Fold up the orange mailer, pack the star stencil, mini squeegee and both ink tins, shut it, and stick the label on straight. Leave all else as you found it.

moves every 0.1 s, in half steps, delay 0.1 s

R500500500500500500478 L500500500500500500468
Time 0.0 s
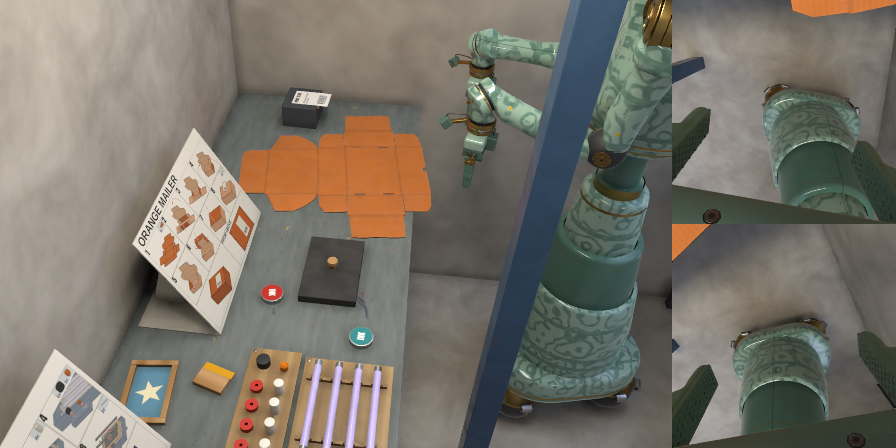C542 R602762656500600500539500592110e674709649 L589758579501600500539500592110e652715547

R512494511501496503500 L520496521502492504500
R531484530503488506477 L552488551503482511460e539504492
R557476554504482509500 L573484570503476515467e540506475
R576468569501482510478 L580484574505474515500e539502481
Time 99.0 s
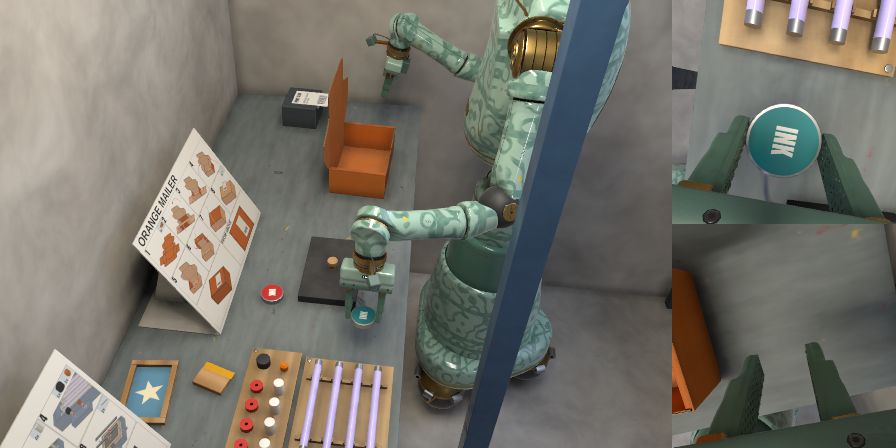C542 R539763687480598504517500599034e615739674 L517773479494596474402499517054e588729514

L496450583501514498500e494520547
L494482603501526498500e508522546
L493496612500532500500e513520545
L492500613500534500500e514516543
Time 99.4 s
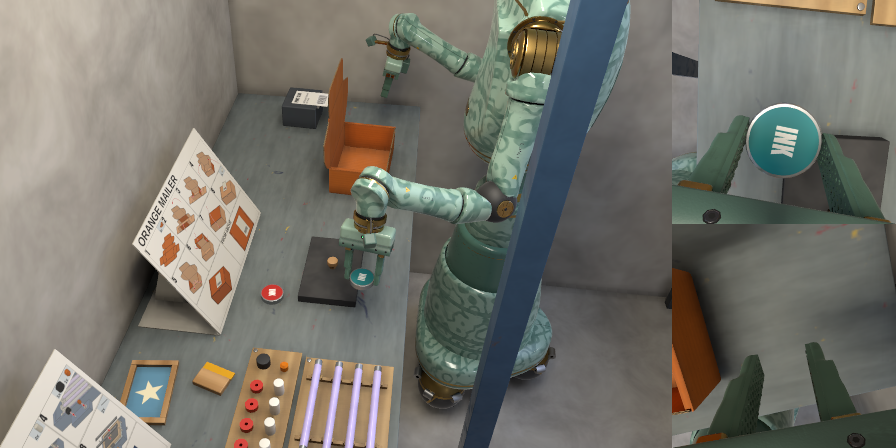C542 R539763687480598504517500599034e615739674 L516766496491596475405499530054e588733522

L494502614501536498500e511514541
L494502614501536498500e508512539
L492502613500534500500e505510535
L492502613500534500500e502508533
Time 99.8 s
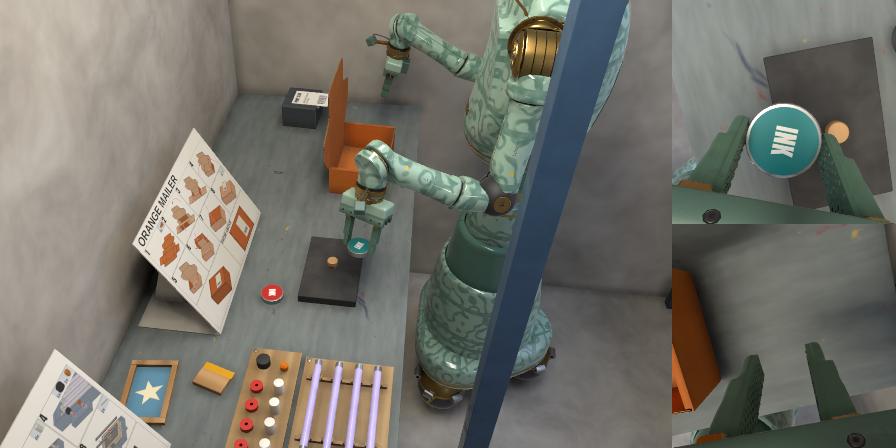C542 R539763687480598504517500599034e615739674 L515766524484596478418500557054e591737533

L494502614501534498500e499506534
L495500613500534500500
L495500613502534501500
L493500612503534499500
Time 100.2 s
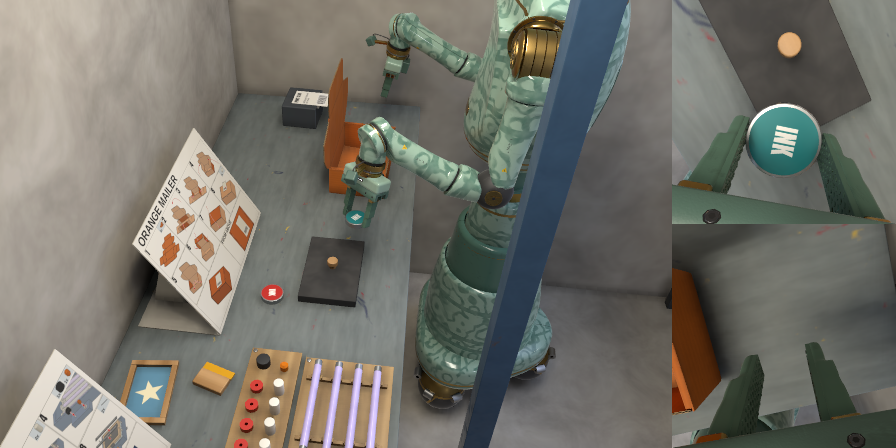C542 R539763687480598504517500599034e615739674 L514767546480596482433500575054e591737539

L493500612501534498500e480500530
L495500613500534500500
L495502613500534500500
L495500613502536501500
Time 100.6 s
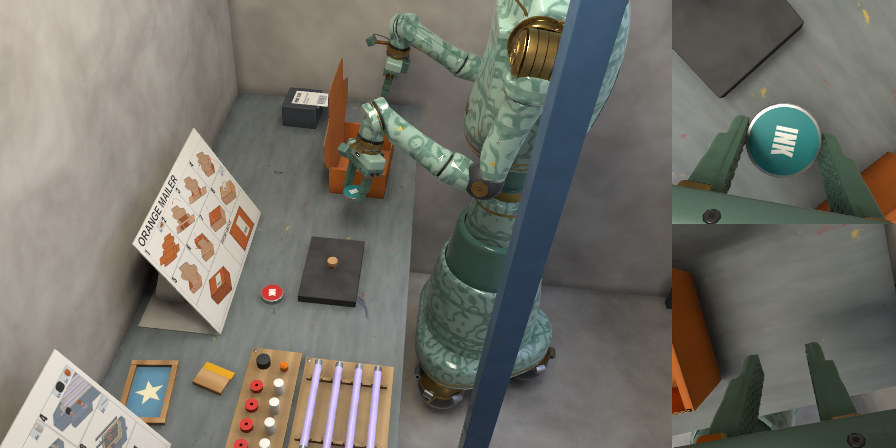C542 R539763687480598504517500599034e615739674 L513767575476596488458501591054e586737549

L493500612502534501500e469492530
L494500610500534500500e463488532
L495500613501534498500e464484539
L496500611503534499500e463482541
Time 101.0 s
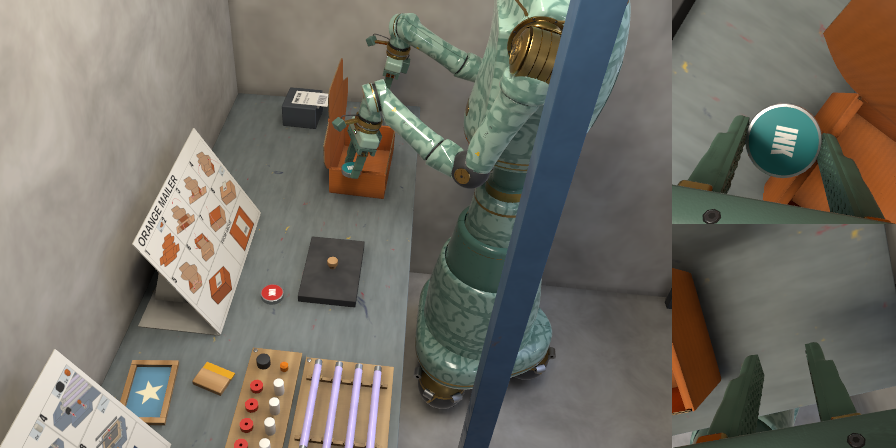C542 R539763687480598504517500599034e615739674 L512767597474596494480501598054e580736555

L496500604502534501500e465482537
L495500592502534501500e465480533
L496500574500534500500e468480523
L499500557500532500500
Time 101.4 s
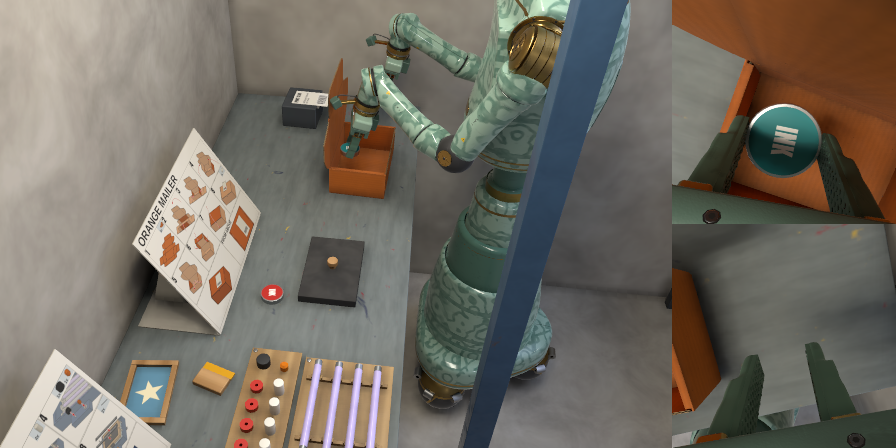C542 R539763687480598504517500599034e615739674 L511767619473596501507501600054e572731564

L500500532503520499500
hold
hold
hold
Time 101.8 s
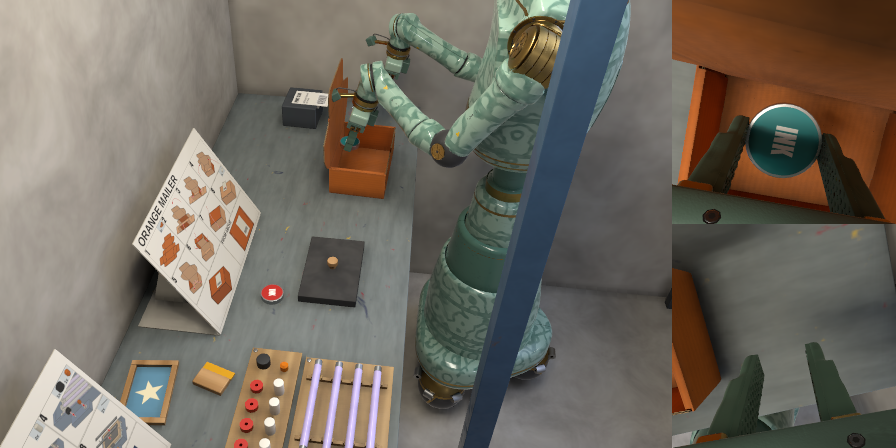C542 R539763687480598504517500599034e615739674 L511767625474596505519500598054e569729566

L500522500
L500548500
L500566500
L500574500
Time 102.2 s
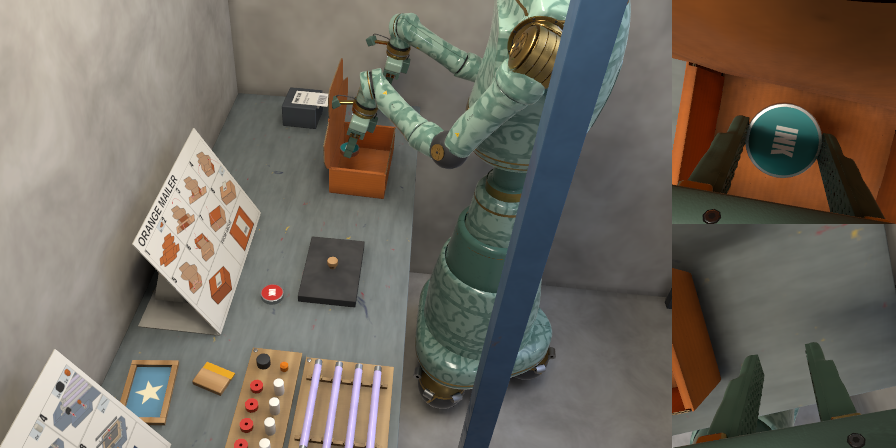C542 R539763687480598504517500599034e615739674 L511775625474596504518500598054e569729565

L500576500
L500572500
L500554500500498500500
L500534500
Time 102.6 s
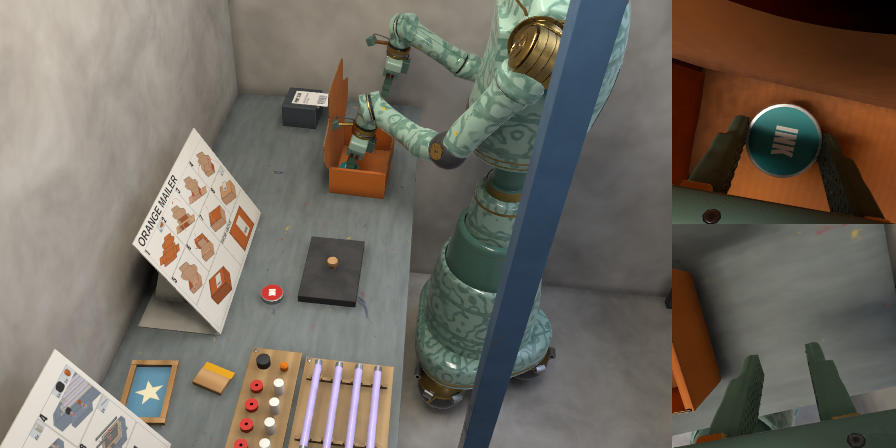C542 R539763687480598504517500599034e615739674 L511792625474597504518501598054e568729565

L500516500
L500502500502500501513
L500498500
hold
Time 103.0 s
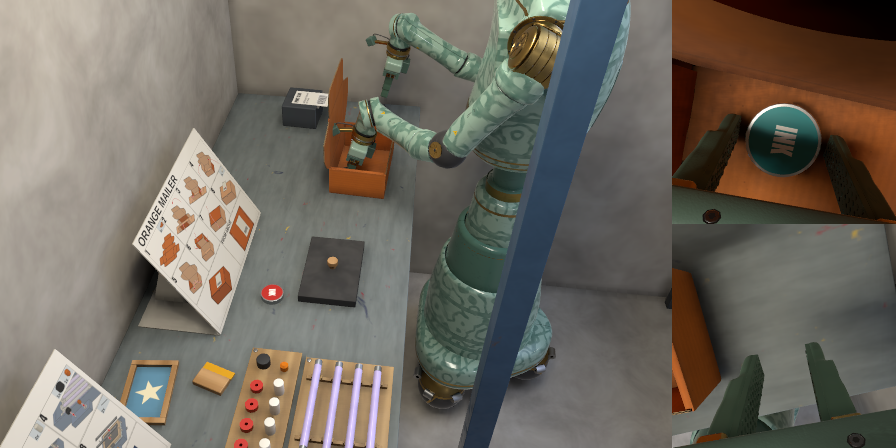C542 R539763687480598504517500599034e615739674 L511794625474596505517500598067e568729565

hold
R500496500501500503500 L500492500
R490480501501500510500 L502454501e498502492
R477462503502500520500 L503412499e500502493
R466440506504500525500 L501394498e505502503
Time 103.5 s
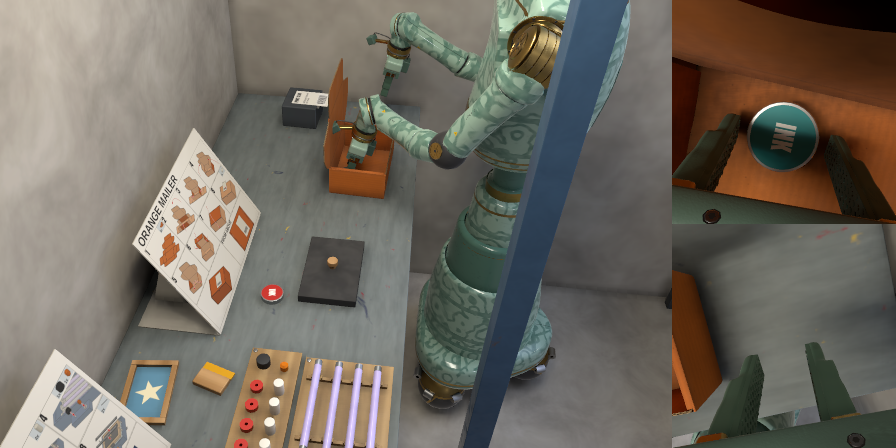C542 R538761687476597504517500599034e616739674 L511790625474596505517500598067e568729564

R462426506504500525500 L503396495498500499503e507502511
R458420506504500525500 L514420469499502502500e519512490
R458420506504500525500 L524442442500504504503e534522462
R458418506504500525500 L530452425500506504500
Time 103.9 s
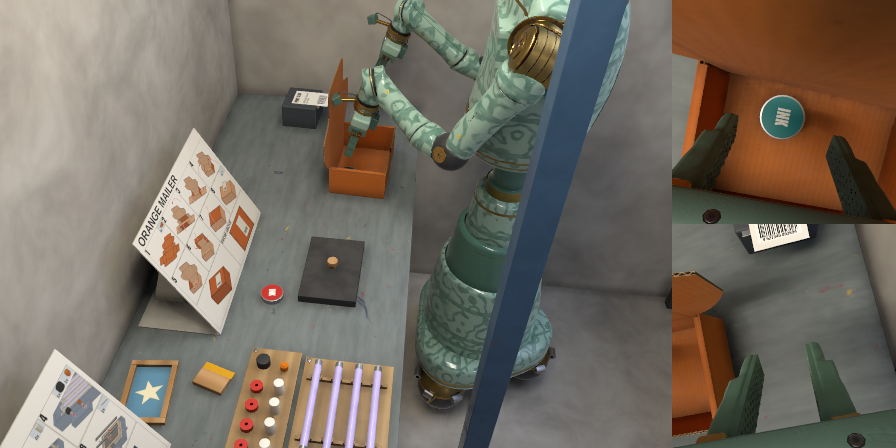C542 R530746689458591507517500599034e611738676 L513768622473596505518500598070e571731563

R459420507504500525500 L533452420500506504503
R466436506504500525500 L533452420499506506500
R476454505505500524500 L532454421499506506500
R487474502503500515500 L526462434500506504500e533510463
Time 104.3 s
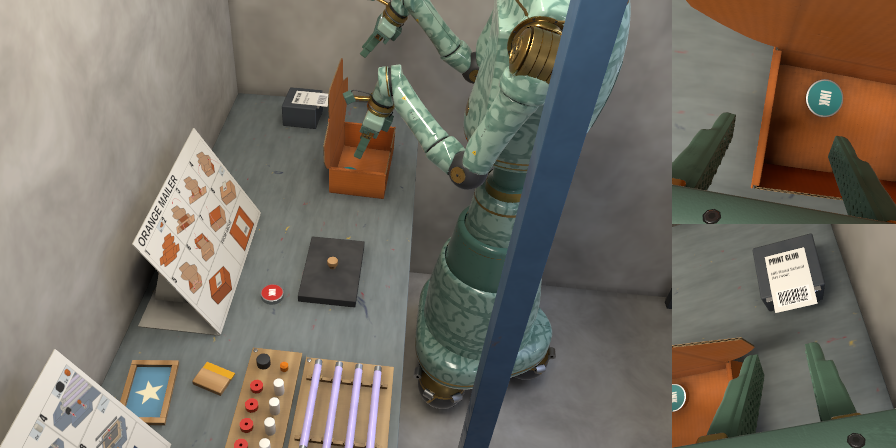C542 R521730690442581510517500599034e604736678 L519757605469595508523500597074e580736552

L518474453e519504474
L508488474499502502500e510502490
L502496492497500501503e505502499
hold
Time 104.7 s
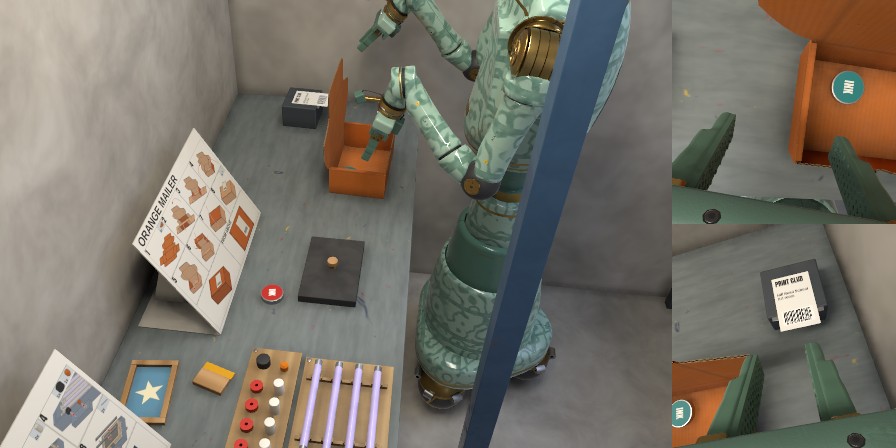C542 R519727690437577511517500599034e605736680 L523751594466594510526500596074e585737546

hold
hold
hold
B500502497
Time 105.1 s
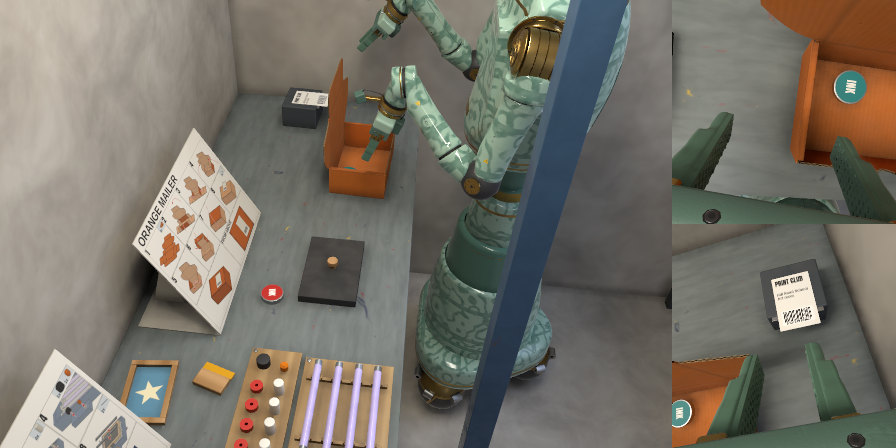C542 R519727691437577511517500599034e605736680 L523751594466594508526501597077e585737546

B499509488
R501498498 B498518476
B497527464
B497534453
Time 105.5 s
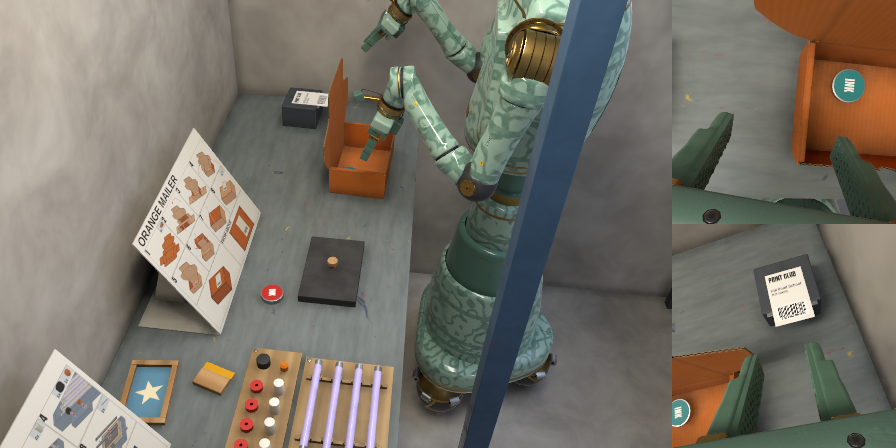C542 R524727691437577514522501597034e607736677 L522751594467594510531501595077e583737544

B497540445
B497545440
B496547436
B496547436
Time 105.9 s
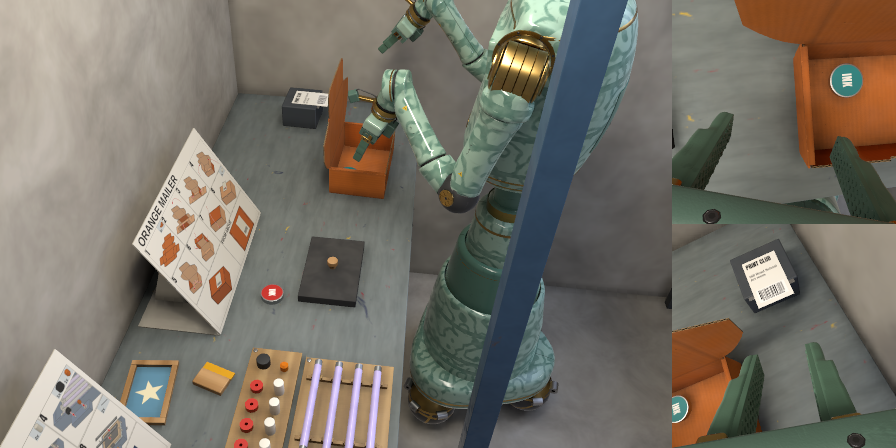C542 R537727688441577525539501592034e617736661 L519751593469594516547501588077e571737534

L502500501 B497546439
B497542444
B497535452
B497528462
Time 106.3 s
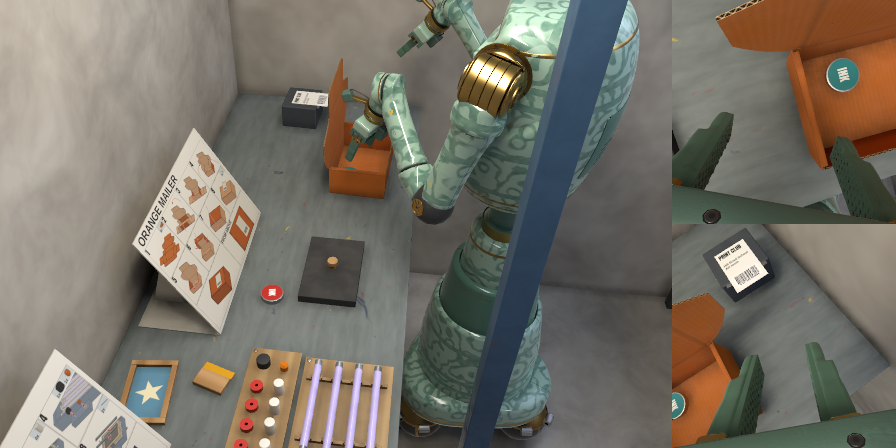C542 R552726682447577536556500583034e625736637 L516751593473594522563501577077e552737524

B498520473
B499510486
hold
hold
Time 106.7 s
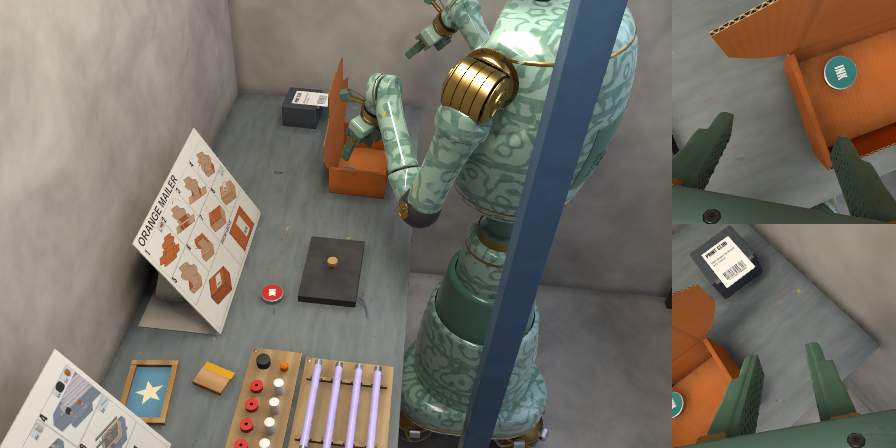C542 R556726680449577539561500580034e627736632 L515751593474594523567501574077e548737522

hold
hold
hold
hold
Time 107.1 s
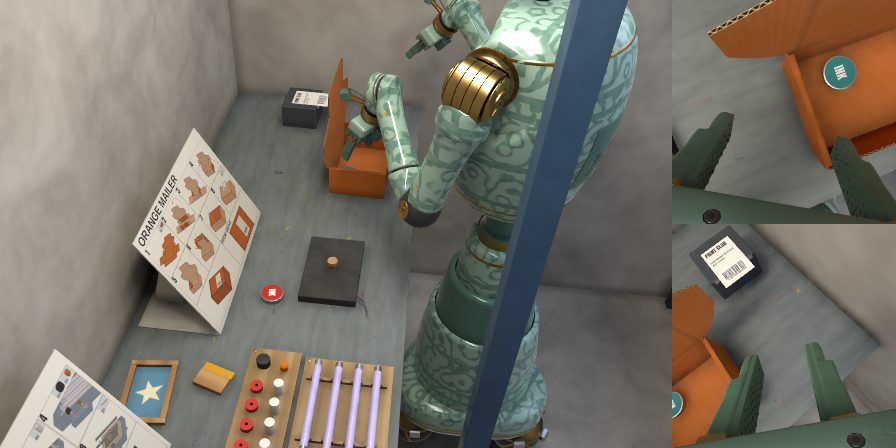C542 R556726680449577539560500580034e627736632 L515751593474594523567501574077e548737522

hold
R500506500e496506495 L500506500e500506500
R500520500e487522486 L500520500e500520500
R500536500e484538479 L500536500e500536500
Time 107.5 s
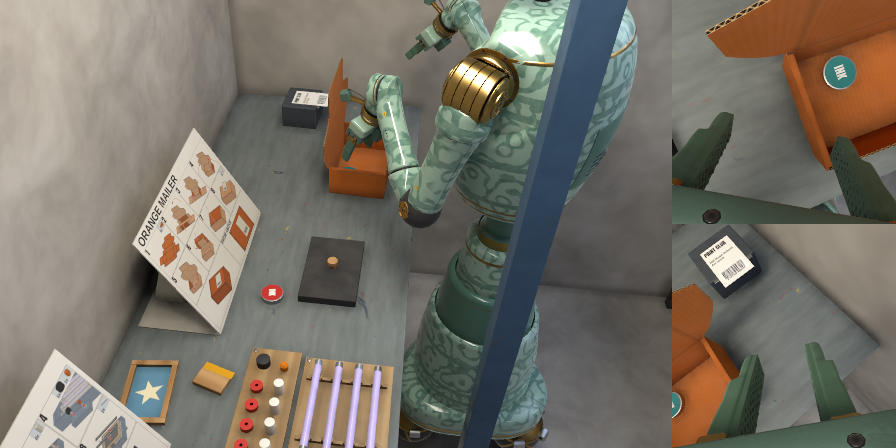C542 R556729680449577539560500580034e626738630 L515753593474594523567501574077e548739522

R500548500e483546477 L500548500e498542496
R500550500e484546475 L500550500e496544495
R498544499e480544475 L500544500e498542499
R500534500e468540472 L500534500e501542505
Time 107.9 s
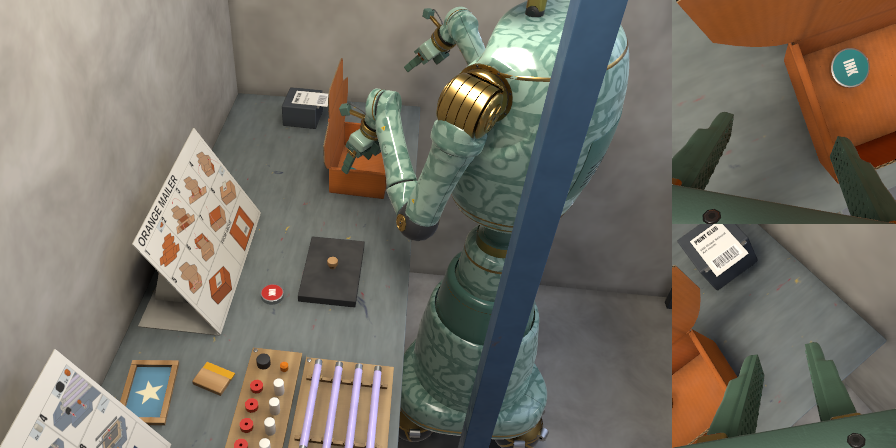C542 R556738680449577538560501580034e623746626 L515763593474594523567501574077e547746521

R500518500e459528472 L500518500e506534513
Re470510480 Le504516509
R501498498 L501498498
hold
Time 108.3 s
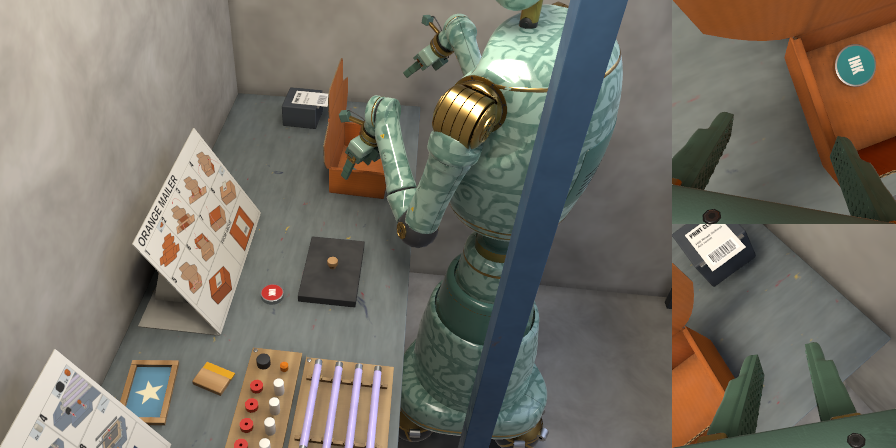C542 R555741680448577538560501580034e616752621 L515766593474594523567501574077e548753523

hold
L498502496500498500500
L485504478500490500500
L469506454499478497500
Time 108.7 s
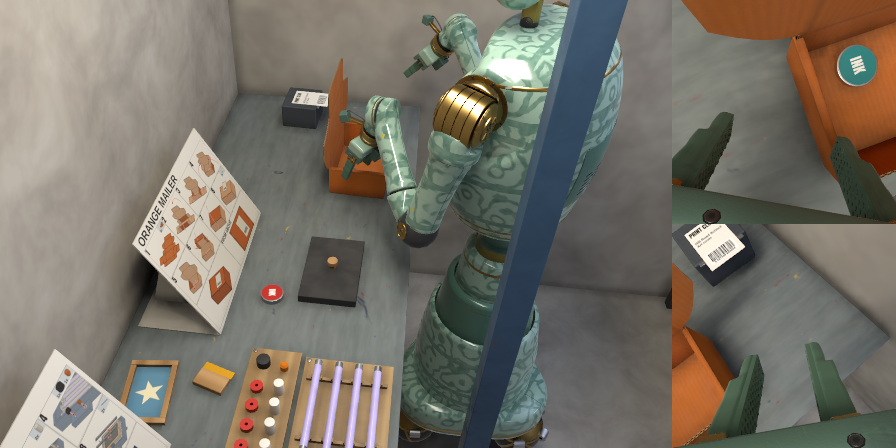C542 R556742680449577539560500580034e616752621 L514766592473594522566501575077e548753522

L450510430499466497500
L440514412499458497500e503500455
L438514404499454497500e501498454
L438512404499454497500e504498461
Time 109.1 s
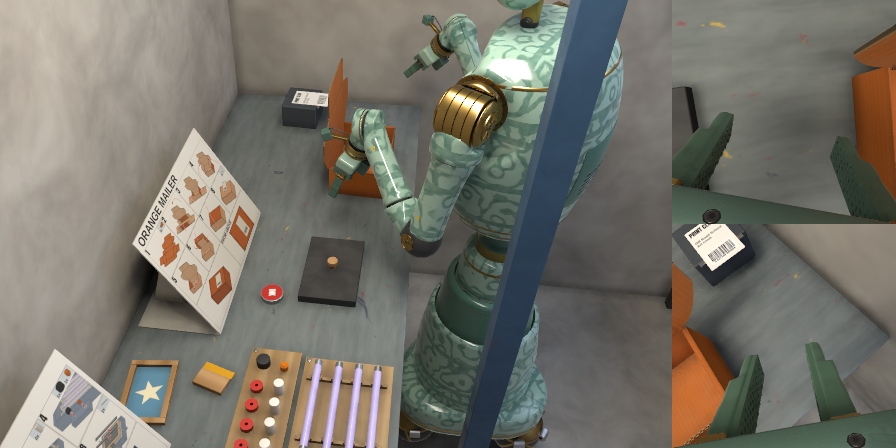C542 R556742680449577539560500580034e616752621 L503769576471594514543500590077e549753515

L442510400498456496500e505496464
L449510397498458496500e505496464
L457506394499464497500
L463504391499468497500
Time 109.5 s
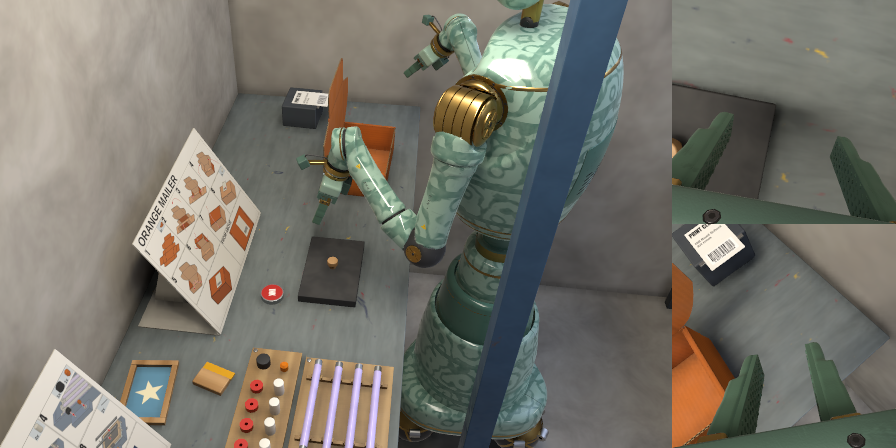C542 R556742680449577539560500580034e616752621 L490771553471595504512499599077e550752506

L469500390499468497500
L472500389499470497500
L474500397498472496500
L477500408498474496500e498490467
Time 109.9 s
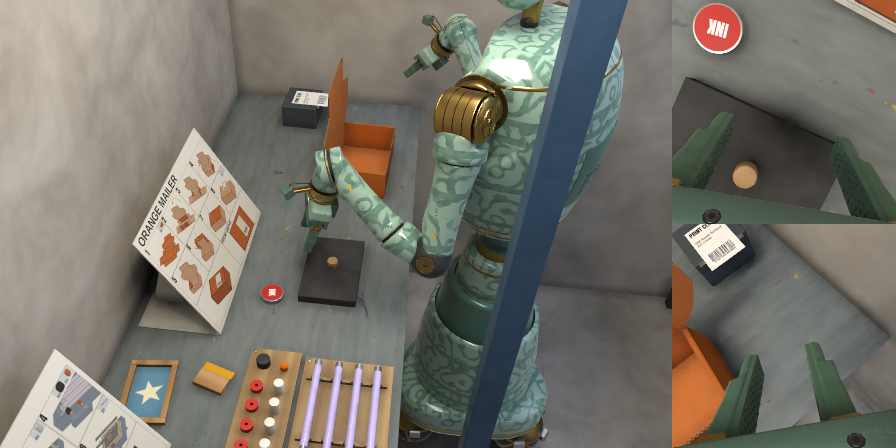C542 R556742680449577538560500580034e616752621 L483771529473596498489499599077e552751497

L482500427499480497500
L486500444498484499500
L493500468
L497500489500498500500
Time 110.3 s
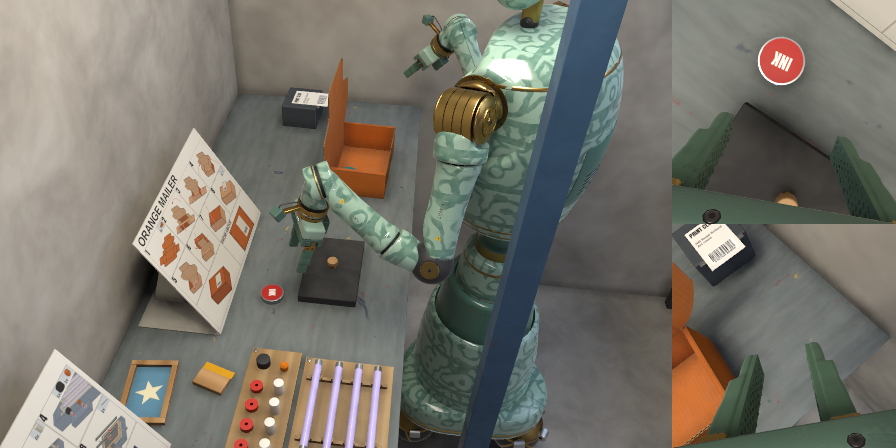C542 R556741680449577539560500580034e616752621 L479771514475597493474500597077e552749491

hold
hold
L481518493
L458538485
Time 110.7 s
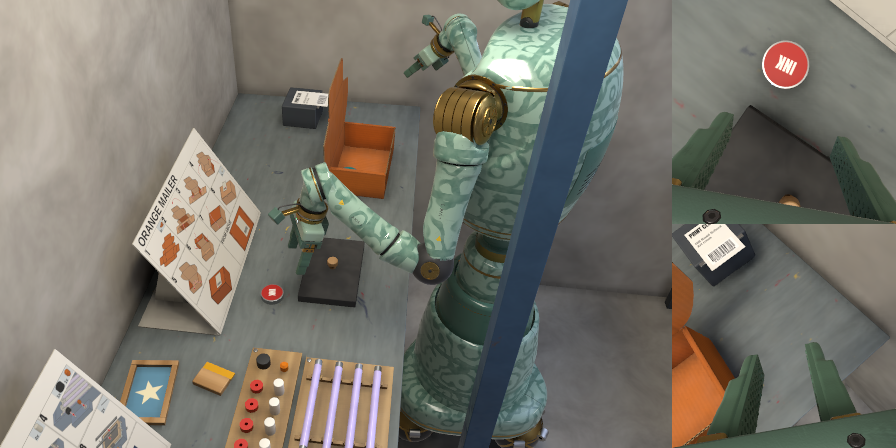C542 R556742680449577539560500580034e616752621 L478772514475597494474500597077e552749490

L447550479
L446556478
L455564481
L469568489
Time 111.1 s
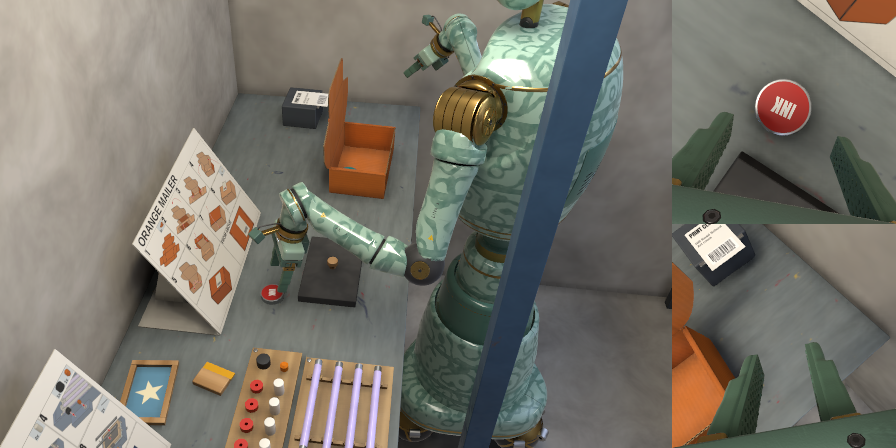C542 R556742680449577539560500580034e616752621 L466785509476597493474500597077e545746487

L482558494
L495540497
L500520500
L502506501
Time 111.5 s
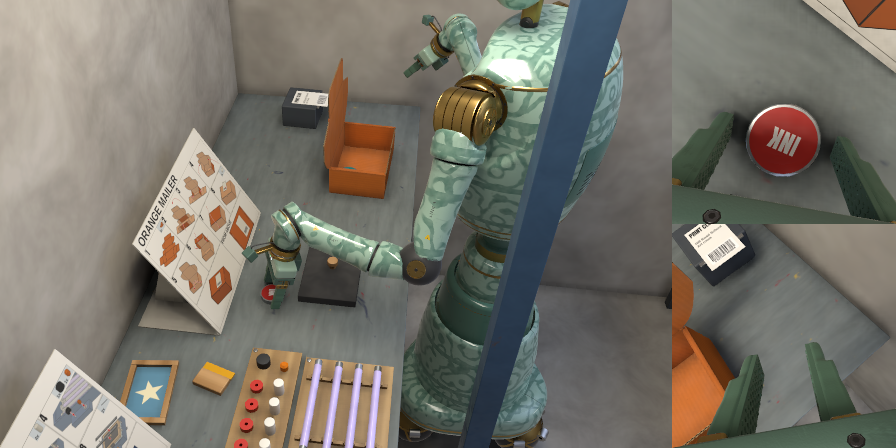C542 R556742680449577539560500580034e616752621 L464795508475597493474500597077e545746487

hold
hold
L500500500500500500460
L500500500500500500460
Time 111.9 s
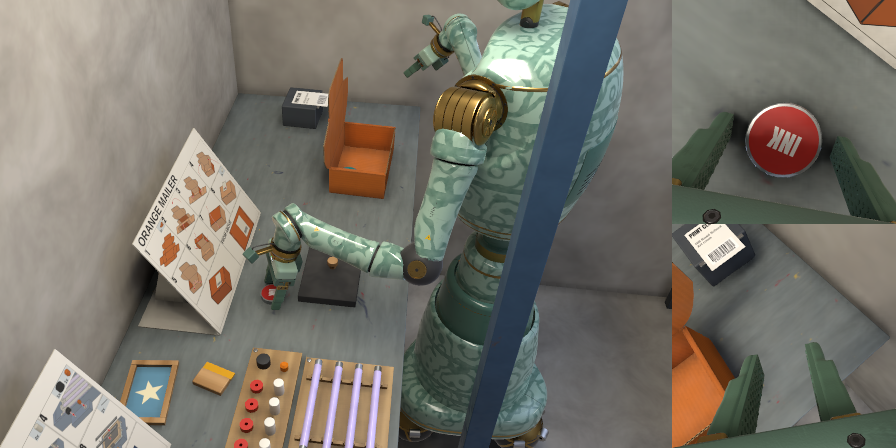C542 R556742680449577539560500580034e616752621 L464795508475597493474500597074e545746487

L500500500500500500460
L500500500500500500490
L500500500500500500490
L500500500500500500490
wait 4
Le492490482
Le481470450
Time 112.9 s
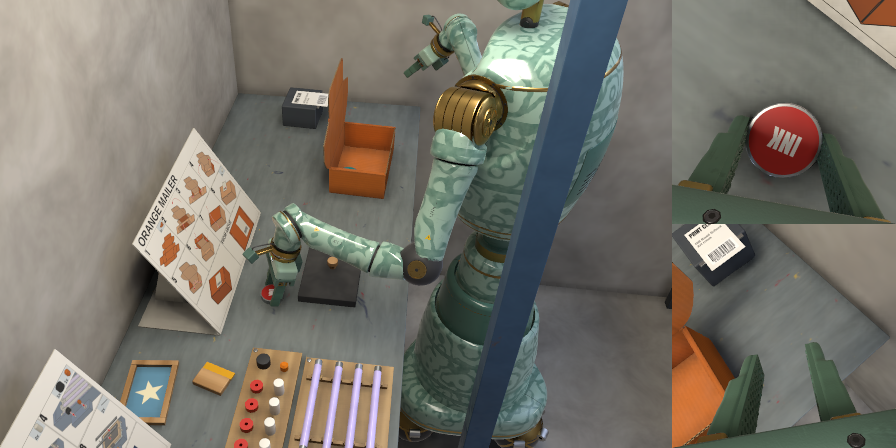C542 R556742680449577539560500580034e616752621 L464795508475597493474500597053e545746487

Le470454432
Le464444431
Le458438437
Le455434446
